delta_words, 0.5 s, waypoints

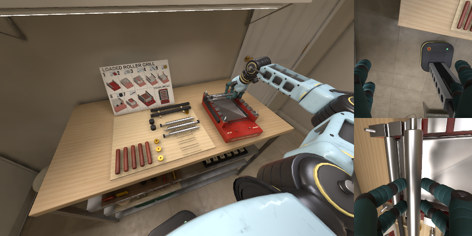R 315 403 588, -10 90 41, 21 43 -88, 16, tips 19 -15 131, 19 17 131, -19 17 131, -19 -15 131. L -440 172 19, 0 100 0, 88 0 48, 112, tips 19 66 131, 19 -66 131, -19 -66 131, -19 66 131. Base. Head -28 46. Camera 560, 0 72 70, 100 0 0

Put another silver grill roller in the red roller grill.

R left 2 down 33 tipaway 0 close 15t500510497i500483493m500484493r500515494 L right 0 tipaway 0
